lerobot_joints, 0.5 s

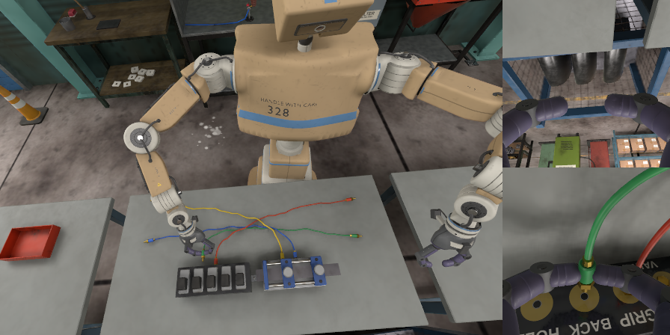R joints 79 44 -122 76 -22 -1 28, 503 -330 33, 39 25 -89, -15 97 21, 7, tips 0 -12 129, 0 12 130. L joints 102 51 -97 94 -73 -13 47, 520 381 257, 44 5 -90, -11 99 0, 29, tips 0 23 130, 0 -22 131. Torso joints 520. Base. Camera 638 -77 963, -50 -9 -86, -8 100 -6
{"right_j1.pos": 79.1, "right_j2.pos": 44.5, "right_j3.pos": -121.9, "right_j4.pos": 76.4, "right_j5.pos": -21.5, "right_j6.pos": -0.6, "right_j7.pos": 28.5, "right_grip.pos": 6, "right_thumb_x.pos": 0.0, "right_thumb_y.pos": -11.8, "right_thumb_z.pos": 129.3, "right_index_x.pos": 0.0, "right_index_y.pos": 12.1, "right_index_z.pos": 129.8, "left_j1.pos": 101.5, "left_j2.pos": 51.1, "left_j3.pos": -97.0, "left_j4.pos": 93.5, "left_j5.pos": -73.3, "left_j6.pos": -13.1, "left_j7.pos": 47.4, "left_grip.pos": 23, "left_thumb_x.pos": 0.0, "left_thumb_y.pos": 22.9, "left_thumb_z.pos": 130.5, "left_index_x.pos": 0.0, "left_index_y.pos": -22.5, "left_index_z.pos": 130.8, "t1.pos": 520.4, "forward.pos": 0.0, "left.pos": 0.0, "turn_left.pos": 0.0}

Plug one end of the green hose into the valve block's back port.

{"right_j1.pos": 78.4, "right_j2.pos": 43.7, "right_j3.pos": -121.9, "right_j4.pos": 74.8, "right_j5.pos": -21.0, "right_j6.pos": 0.2, "right_j7.pos": 28.1, "right_grip.pos": 0, "right_thumb_x.pos": 0.0, "right_thumb_y.pos": -4.8, "right_thumb_z.pos": 125.3, "right_index_x.pos": 0.0, "right_index_y.pos": -0.9, "right_index_z.pos": 121.8, "left_j1.pos": 101.5, "left_j2.pos": 51.2, "left_j3.pos": -97.0, "left_j4.pos": 93.6, "left_j5.pos": -73.3, "left_j6.pos": -13.1, "left_j7.pos": 47.4, "left_grip.pos": 23, "left_thumb_x.pos": 0.0, "left_thumb_y.pos": 23.2, "left_thumb_z.pos": 130.7, "left_index_x.pos": 0.0, "left_index_y.pos": -22.6, "left_index_z.pos": 130.7, "t1.pos": 520.5, "forward.pos": 0.2, "left.pos": 0.0, "turn_left.pos": 0.0}
